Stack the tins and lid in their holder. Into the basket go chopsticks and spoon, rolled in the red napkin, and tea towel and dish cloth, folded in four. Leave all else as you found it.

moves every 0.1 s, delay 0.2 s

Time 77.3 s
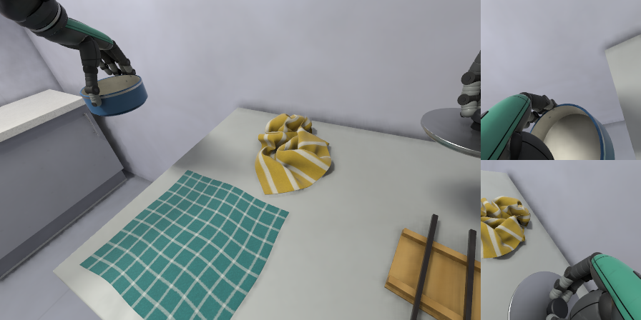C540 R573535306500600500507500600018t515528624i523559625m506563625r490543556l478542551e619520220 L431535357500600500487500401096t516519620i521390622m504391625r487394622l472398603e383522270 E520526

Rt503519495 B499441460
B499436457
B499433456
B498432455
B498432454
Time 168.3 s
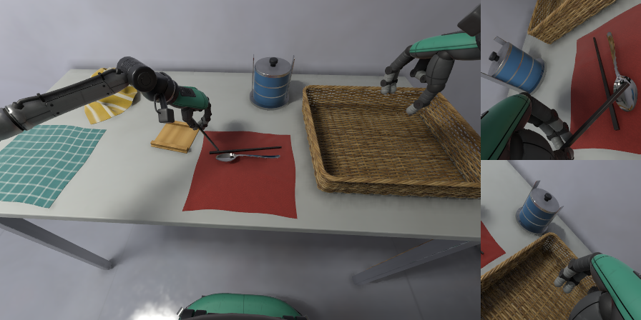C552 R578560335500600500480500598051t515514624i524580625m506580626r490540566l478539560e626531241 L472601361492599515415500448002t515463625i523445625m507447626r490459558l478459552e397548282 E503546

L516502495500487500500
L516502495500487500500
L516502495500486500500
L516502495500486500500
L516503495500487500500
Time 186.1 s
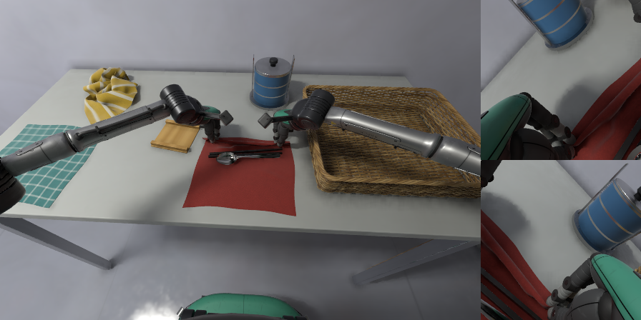C552 R530615359500600500480500598000t515538625i521549625m507548626r490543556l478541551e597554278 L479615363500600500469500405000t517461625i524450626m506452626r490457556l478459551e406559284 E503546

R501485488 L499484486t503468485i496518492
R500488485 L499486482
R500491483 L499490480
R499495482 L499494479500500500500i494516493
R499498483i493487494 L499498480
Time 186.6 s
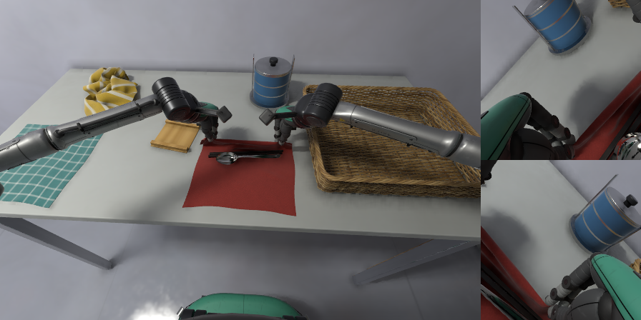C552 R530608353500600501480499598000t516539625i526548625m507548626r490543556l478541551e602552276 L478607355500600500469500405000t518461625i525450626m506453625r490457556l478459551e400556282 E503546

R499499485 L499499483
R499499488 L499500487m499510494
R500500491 L499500491
R500500495 L500500495m499506497
hold
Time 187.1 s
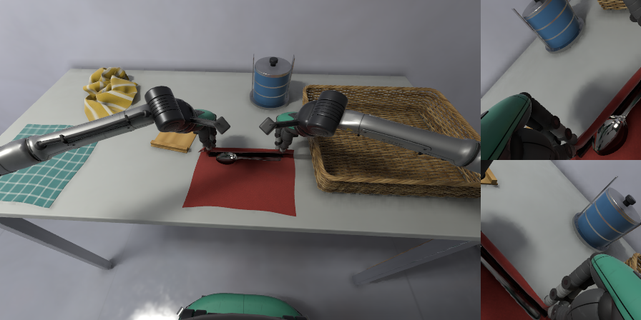C552 R530608346500600500480500598000t516539625i527548625m507548626r490543556l478541551e605552273 L478607347500600500469500405000t519461625i527451625m505460621r490457556l478459551e397556279 E503546

hold
hold
hold
R500500499
R500501497501500500500 L500500498501500500500
R500501495502500501500 L500501495503500499500
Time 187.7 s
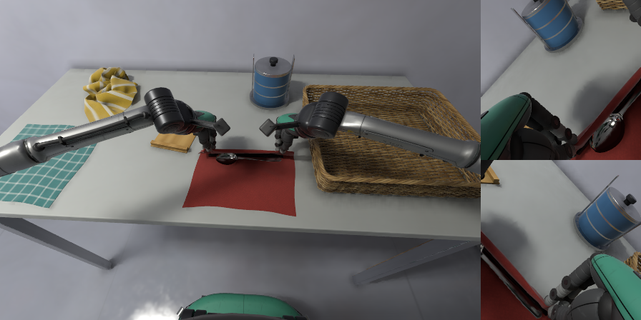C552 R530608345500600500480500598000t516539625i527548625m507548626r490543556l478541551e605552273 L478607347500600500469500405000t519461625i528451625m505460621r490457556l478459551e397556279 E503546

R500502492503500501500 L499503493504500499500
R500503490504500501500 L499504491505500498500
R500505489505500501500 L499505490505500498500
R500505490505500501500 L499506490506500498500
R499506490505500501500 L499507491506500498500
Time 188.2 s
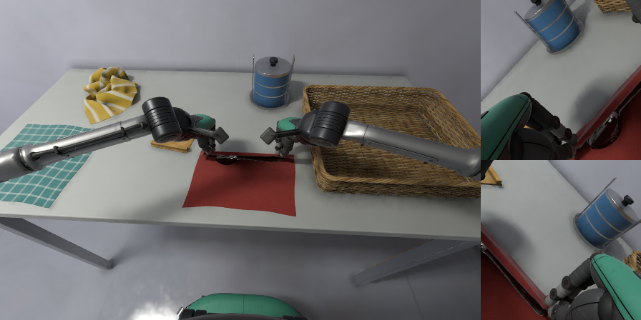C552 R529609342499600505480495598000t516539625i527548625m507548626r490543556l478541551e607553269 L478608344503600506469507405000t519461625i528451625m505460622r490457556l478459551e394557275 E503546

R499507491505500501500 L499507492506500498500
R500506492505500501500 L500507493505500498500
R500505493504499501500 L500507493504501499500
R500505496503500501500 L499505495504500499500
R500504497 L500503496503500499500
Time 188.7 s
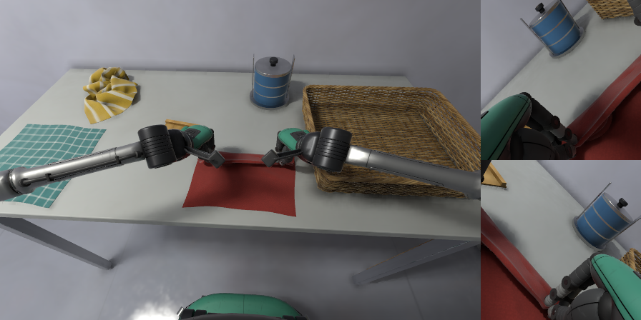C552 R529612338497599515480485597000t516539625i527548625m507548626r490543556l478541551e610556265 L478612340506598516470517406000t519461625i527451625m505460622r490457556l478459551e391559270 E503546

R500502498501500500500
hold
R500500500 L500500500
hold
hold
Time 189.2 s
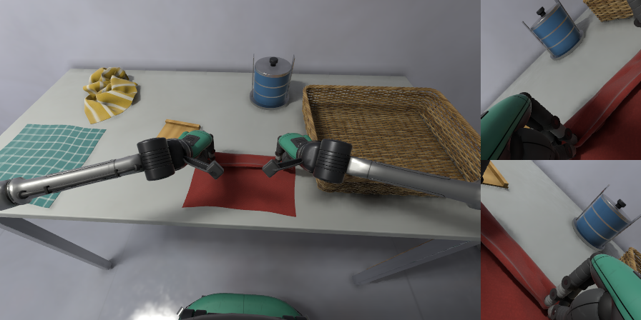C552 R529614337497598517480483596000t516539625i527548625m507548626r490543556l478541551e610557264 L477613339507598520469521407000t519461625i527451625m505460622r490457556l478459551e390560268 E503546

hold
hold
hold
hold
hold
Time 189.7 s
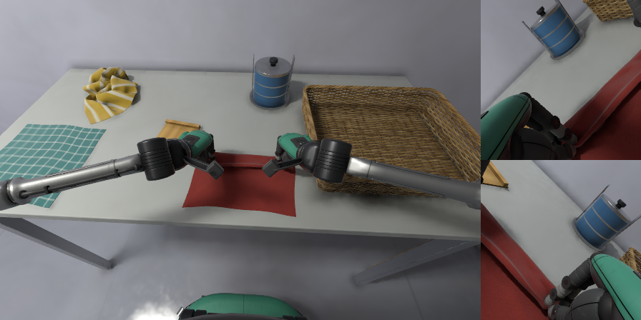C552 R529614337497598517480483596000t516539625i527548625m507548626r490543556l478541551e610557264 L477613339507598520469521407000t519461625i527451625m505460622r490457556l478459551e390560268 E503546

hold
hold
hold
R500498497499500500500 L499499498
R500497495t502525489i494491496m498491494r500499501l500500501 L499498495498500501500t499474488i493510495m500500498r500500501l500500501
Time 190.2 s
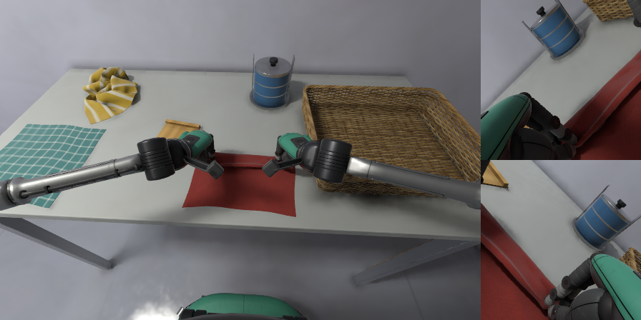C552 R529614337497598517480483596000t516539625i527548625m507548626r490543556l478541551e610557264 L477613339507598520469521407000t519461625i527451625m505460622r490457556l478459551e390560269 E503546

R501496493498500499500t500506496i497506500m500506498r500499502l500499503 L498496493497500501500t497494496i497498500m501485503r500501504l501501503
R501495492497500499500t499486499i499518501m501518500r500497506l501498507 L498495492497500501500t496514499i498482501m501476504r500502508l501502507
R500494493496500499500t500481500i499521500m502522501r500498506l500499504 L498494493496500501500t496519500i499480500m501475504r500501505l500501505
R499493494496500499500t499479501i499515500m501520501 L498493495496500502500t497521500i500480498m499478502l500501503e499492504
R499492495496500499500t500490500i499509499m500510500r500500502l500500502 L499492496496500502500t499510500i499490499m500488501r500500502l500500502
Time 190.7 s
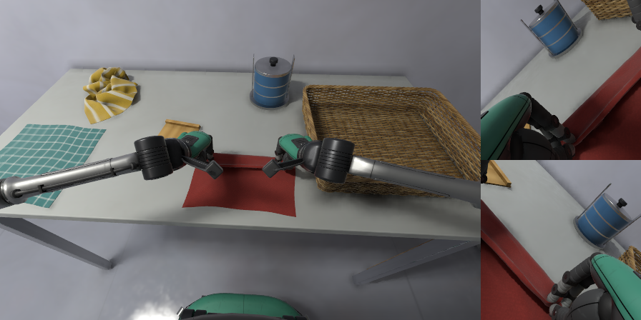C552 R529612334497599513480487597009t515535624i525559626m506559625r490541560l479540556e611555264 L477611335505599516469517406007t517465624i525442627m507444624r490459562l479460556e389558268 E503546

R500492495496500500500t500497500m500503500r500500502 L500493496496500501500t500502500
R500492495497500500500i500502500r500500502 L500493497495500501500i499500500r500500502l500500502
R500492495497500499500t500501500r500500502l501500501 L499492497495500501500i500501500r500500502
R500492496496500499500r500500502l501500501 L499491497496500501500
R499491497496500499500 L499492497496500502500r500501501
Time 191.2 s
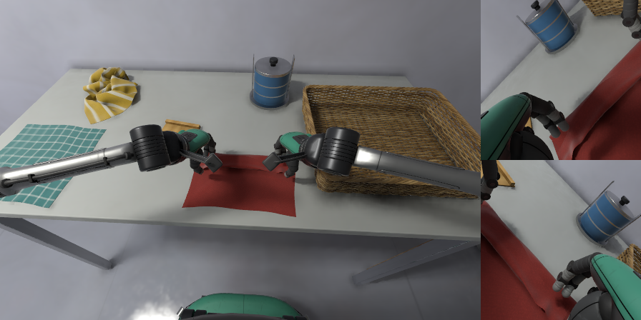C552 R529608331498600507480493598037t515521624i524572625m506573626r490540564l478540558e611553265 L476608333503600508469508405036t515479624i524427626m507427626r490459565l478461559e389555270 E503546

R499492497497500499500 L499493499496500502500
R499493498498500499500 L500494499497500501500
R500495499498500500500 L500495499498500500500
R500496499498500500500 L500496499498500500500
hold
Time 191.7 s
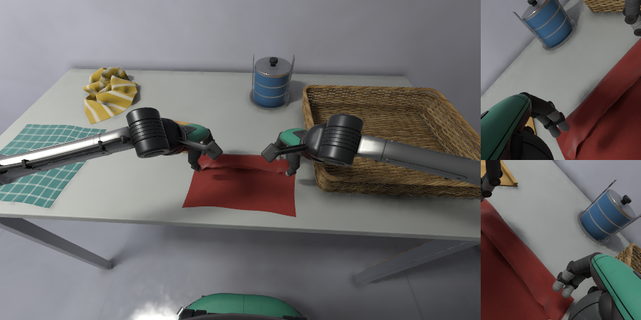C552 R529604329500600501480499598036t515521624i524572625m506572626r490540566l479539559e611551266 L476604332501600501469501405036t515479625i524428626m507427626r490460566l478461559e389553272 E503546

hold
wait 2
B499500500
B490500500
B475500500
B463500500
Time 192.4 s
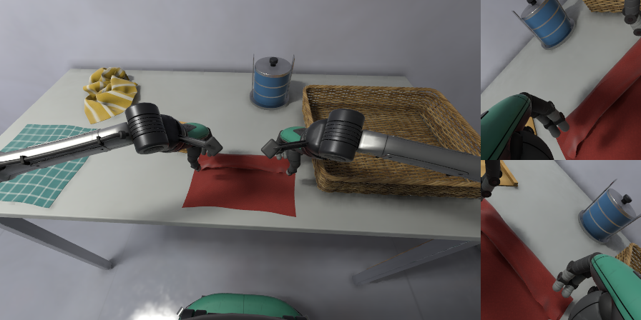C552 R529604329500600500480500598036t515521624i524572625m506572626r490540566l479539559e611551265 L476604331501600500469500405036t515479625i524428626m507427626r490460566l478461559e389553270 E503546

B460500500
B468500500
B484500500
hold
hold
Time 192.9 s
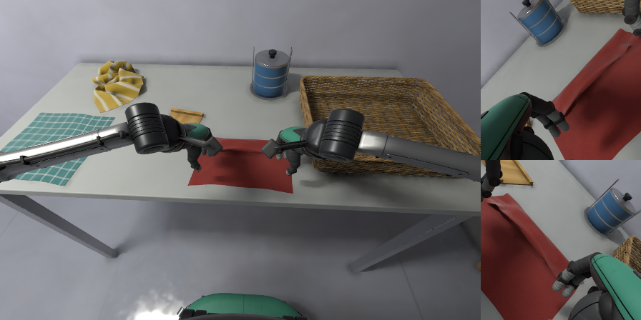C551 R529603330500600501480499598036t515521624i524572625m506572626r490540566l479539559e611551270 L476603333501600501469501405036t515479625i524428626m507427626r490460566l478461559e390554275 E503546

hold
hold
hold
hold
R500501502
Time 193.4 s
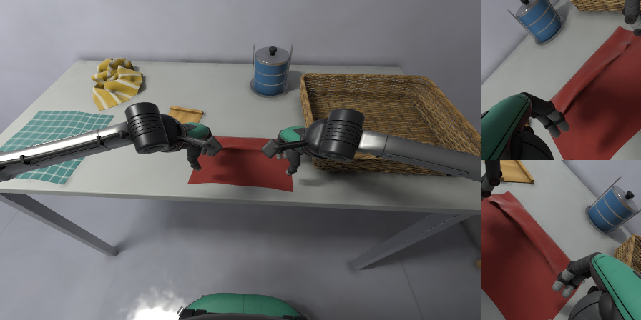C551 R529603329500600500480500598036t515521624i524572625m506572626r490540566l479539559e611551267 L476603332501600500469500405036t515479625i524428626m507427626r490460566l478461559e390553272 E503546

hold
hold
R499503497 L499502498
R498507496 L499507498
R497512496 L499512499
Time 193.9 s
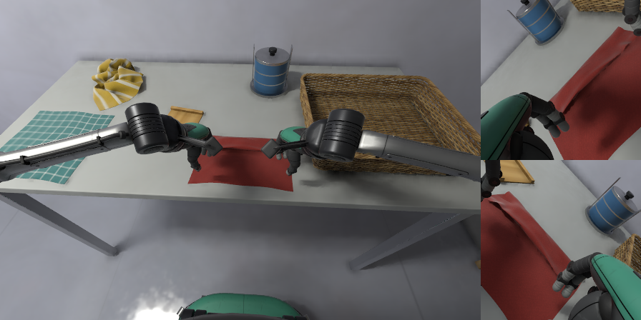C552 R529604329500600500480500598036t515521624i524572625m506572626r490540566l479539559e611551266 L476604332501600500469500405036t515479625i524428626m507427626r490460566l478461559e389553272 E503546

R497514497 L499514499
R497516496 L498516498
R497517496 L498516498500500501500
R498516497 L499515499
R500514499 L500513499
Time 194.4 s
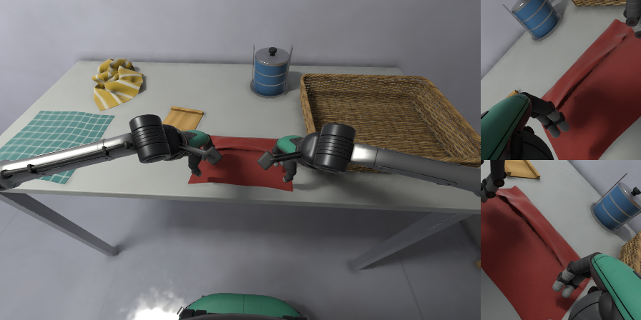C552 R527611327500600500480500598036t515521624i524572625m506572626r490540566l479539559e609555266 L475611331500600500469500405036t515479625i524428626m507427626r490460566l478461559e390556270 E503546

R500510500 L500510499
R500507499 L500507499
L500503500
hold
R500501500 L500501500500500500500
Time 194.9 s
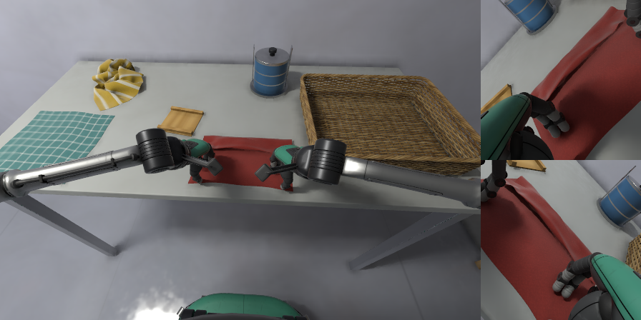C552 R527617326500600500480500598036t515521624i524572625m506572625r490540566l479539559e609556266 L475616331500600500469500405036t515479625i524428626m507428626r490460566l478461559e390558270 E503546

Lm500501500
hold
Rt500504500i500495500m500495500 Lt500495500i500505500m500506500
R500501501 L500501501
R500501502t500504500i500495500m500495500 L500501502t500495500i500506500m500506500
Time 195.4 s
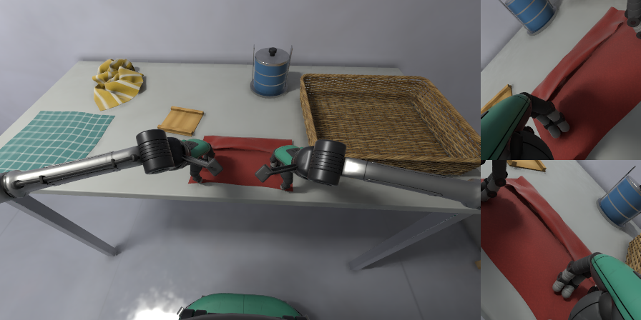C552 R527617326500600500480500598036t515522624i524572625m506572625r490540566l479539559e609557266 L475616331500600500469500405035t515478625i524428626m507428626r490460566l478461559e390558270 E503546

R500501502t500504500i500495500m500495500 L500501502t500495500i500506500m500506500
R500501502i500495500m500495500 Lt500495500i500506500m500506500
Rt500503500i500495500m500495500 L501501501t500495500i500506500m500506500
R500501501t500504500i500495500m500495500 L501501501t500495500i500507500m500506500
R500501502i500494500m500495500 L500501502t500495500i499507500m500506500
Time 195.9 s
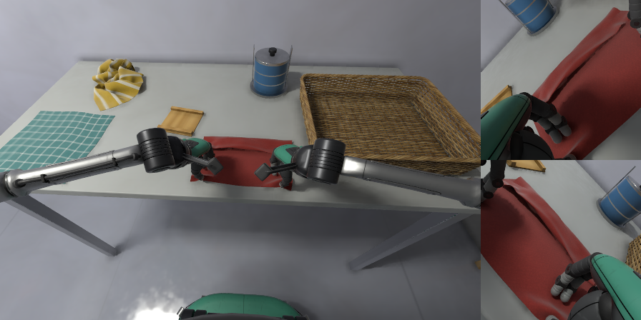C552 R527617327500600500480500598022t515527624i524564626m506564625r490540566l479539559e608557266 L475616332500600500469500405018t515470625i524437626m507438626r490460566l478461559e390558270 E503546

Rt500504500i500494500m500495500 Lt500495500i499507500m500506500
R500501501t500504500i500494500m500495500 L500502501t500495499i499507499m500506499
R500501501t500504500i499493500m500495500 L500502501t500495500i500508499m500506500
R500501502t500504500i499493499m500495500 L500502502t500495500i500507499m500506500
Rt500504500i500493499m500494500 Li500506499m500505500
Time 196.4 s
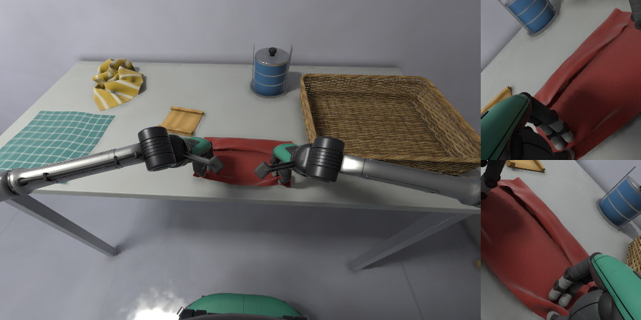C552 R526616328500600500480500598009t515533624i524556626m506556626r490540566l479539559e608557267 L475616333500600500469500405001t515463624i524446626m507448625r490460566l478461559e391558271 E503546

R500501502t500504500i500494498m500494499 L500502502t500494500
Rt500504500i500495499m500495500 Lt500492499
R500501501t500505500m500496500 L499502501
Rt500506500 Lt500493498i499501500m499503499
Rt500505499 Lt501486495i498505498m499507496r500500498l501500499
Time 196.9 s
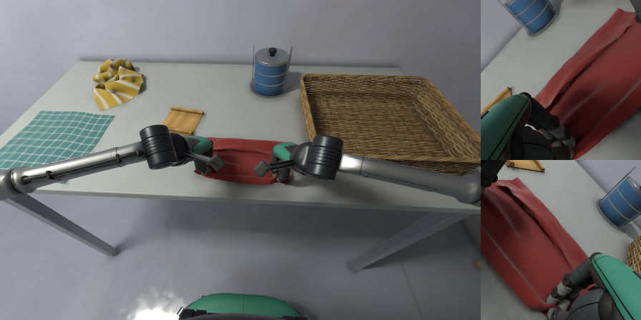C552 R526616329500600500480500598000t515536625i525549625m507549626r490540566l479539559e608557268 L476616333500600500469500405000t515460626i524452625m507452626r490460566l478461559e391558272 E503546

Rt501515495i497493497m499493496r500500498l500500499 Lt502478491i496510496m498510494r500500497l501500497
Rt502523491i496489495m498489494r500500497l500500497 Lt502477489i497510495m498511493r500500497
Rt502526490i495488495m498488493 Li497509496r500500497l501500497
Rr500500497 Lt502477490r500500497
Rr500500497l501501498 Lr500500497l500500498
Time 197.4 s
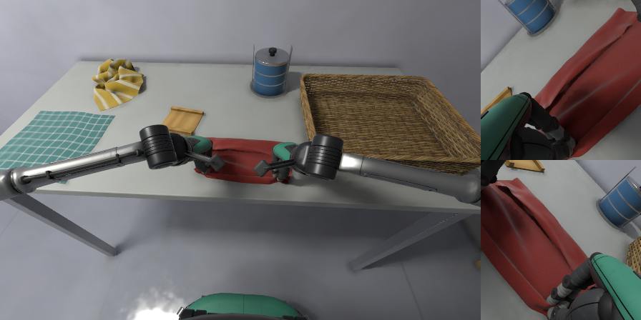C552 R526616329500600500480500598000t516538625i525548625m508548626r490540564l479540557e608557267 L475616333500600500469500405000t516458625i525454624m507453626r490460563l479461557e391558272 E503546

R501500500l501501498 L500499500r500500497l500500498
R501495501499500500500r500500497l500501498 L500495501499500500500l500500498
R501489503498500500500l500500498 L500490503r500499497l500499498
R500484505498500499500r500501497l500500498 L500485504498500501500l500499498
R500482507498500499500l500501498 L501483506497500501500
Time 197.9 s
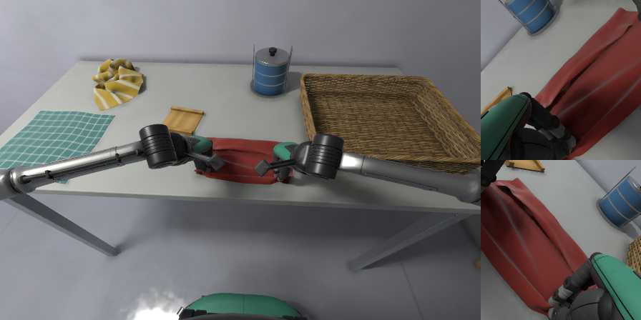C552 R527615329500600499480501598000t514538625i522549625m506547626r490540560l479541554e608556268 L475615334500600499469499405000t516455624i525452625m507454625r490460559l479460553e391557272 E503546

R500482510497499499500 L501483510497500501500r499499499l500499499
R500484513496500500500r499501499l500501499 L501486512497500501500
R500486513497500500500r499501499 L501488512497500501500r500498499l500499499
R501490511498500499500l500500499 L501490510497500501500e505493509
R501492509498500499500r500501499 L501493508
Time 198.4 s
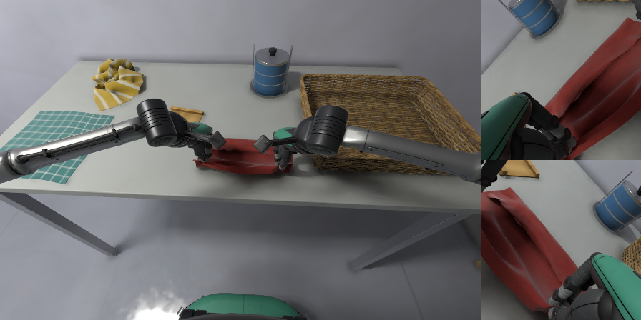C552 R527606334501600494480506598000t514538625i522549625m506547626r490541557l478542552e606552272 L476607338498600494469494405000t516455624i525452625m507454625r490459557l478459551e394555276 E503546

R500494506 L500495505
Rr500501499
L500499501500500500500
hold
Lr499499500
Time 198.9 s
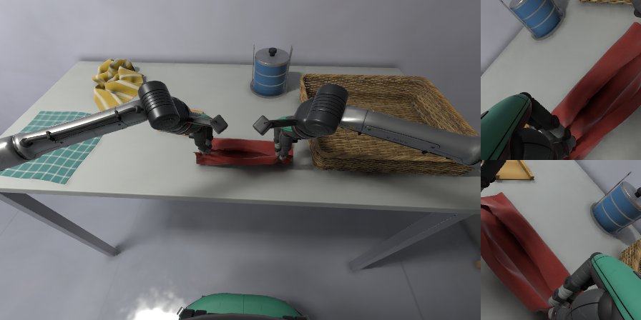C552 R527604337502600491480509598000t514538625i522549625m506547626r490542556l478542551e605551274 L476604341497600492469492405000t516455624i525452625m507454625r490457556l478458551e395554278 E503546

hold
hold
R500501500
hold
hold
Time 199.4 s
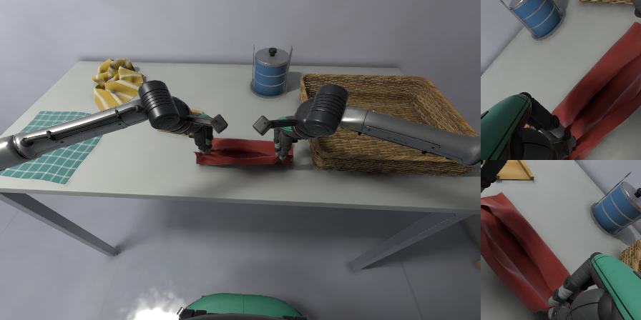C552 R527604337502600492480509598000t514538625i522549625m506547626r490543556l478542551e605551273 L476604341497600492469492405000t516455624i525452625m507454625r490457556l478458551e395554278 E503546

hold
hold
hold
hold
hold
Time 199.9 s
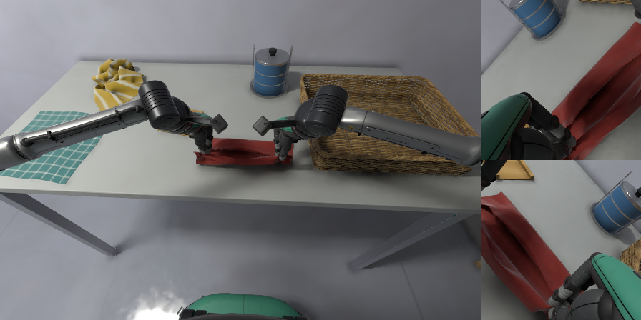C552 R527604337502600492480509598000t514538625i522549625m506547626r490543556l478542551e605551273 L476604341497600492469492405000t516455624i525452625m507454625r490457556l478458551e395554278 E503546

hold
hold
hold
hold
hold
hold
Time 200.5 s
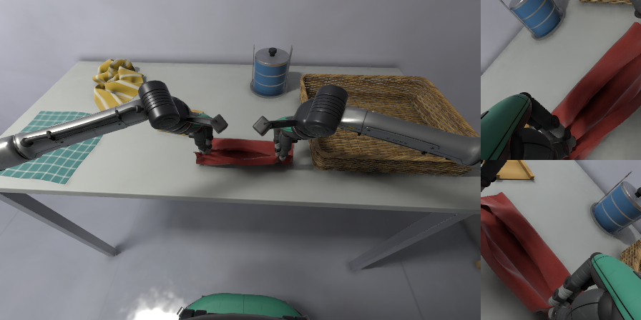C552 R527604337502600492480509598000t514538625i522549625m506547626r490543556l478542551e605551273 L476604341497600492469492405000t516455624i525452625m507454625r490457556l478458551e395554278 E503546

hold
hold
hold
hold
hold
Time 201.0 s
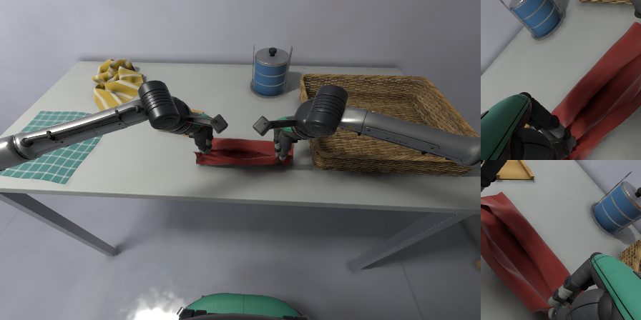C552 R527604337502600492480509598000t514538625i522549625m506547626r490543556l478542551e605551273 L476604341497600492469492405000t516455624i525452625m507454625r490457556l478458551e395554278 E503546

hold
hold
hold
hold
hold
hold
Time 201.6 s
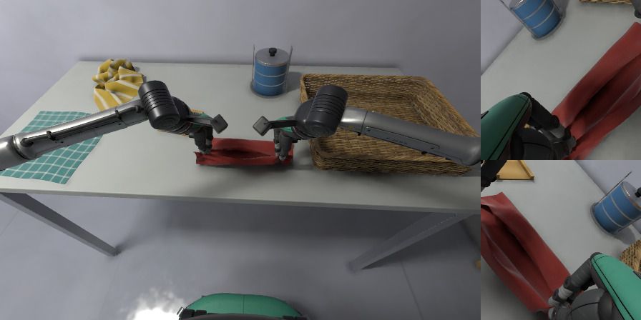C552 R527604337502600492480509598000t514538625i522549625m506547626r490543556l478542551e605551273 L476604341497600492469492405000t516455624i525452625m507454625r490457556l478458551e395554278 E503546

hold
hold
hold
hold
R501498505499500500500 L500498504499500501500
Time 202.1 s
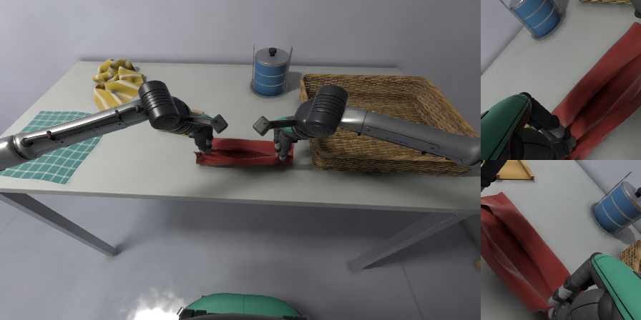C552 R527604337502600492480509598000t514538625i522549625m506547626r490543556l478542551e605551273 L476604341497600492469492405000t516455624i525452625m507454625r490457556l478458551e395554278 E503546

R502496510498500500500 L500496509497500501500
R502495516496500499500 L500495514496500501500
R502495520495500499500 L500495518496500501500
R502496522495500499500 L500496521495500502500
R503498523495500499500 L500498522495500502500
